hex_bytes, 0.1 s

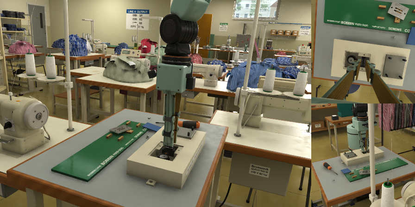R 66 331 755, -1 100 -2, 37 2 93, 21. Base. Camera 417, 2 28 96, 100 -5 0

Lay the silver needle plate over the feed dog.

80D7FE7A6800800800A7F800800800
